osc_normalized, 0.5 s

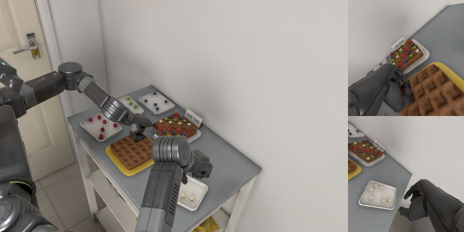R 492 -282 173, 0 0 -100, 98 18 0, 12, tips 15 27 125, 15 66 126, 6 44 74, -10 40 66, -22 39 60. L 511 70 28, 4 1 -100, -99 -14 -4, 4, tips 17 -32 106, 18 -60 108, 6 -43 69, -10 -41 62, -21 -40 56. Base. Camera 145 -672 827, 44 63 -63, 85 -53 6

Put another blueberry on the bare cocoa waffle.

[0.000, -0.002, -0.001, 0.000, 0.000, 0.000, 0.74, 0.000, 0.000, 0.000, 0.000, 0.000, 0.000, 0.000, 0.000, 0.000, 0.000, 0.000, 0.000, 0.000, 0.000, 0.000, 0.172, 0.191, 0.092, 0.000, 0.017, -0.150, 0.81, 0.000, 0.006, 0.000, -0.003, -0.021, 0.001, 0.000, 0.000, 0.023, 0.001, -0.003, 0.014, -0.003, -0.003, 0.009, 0.000, 0.000, 0.000]
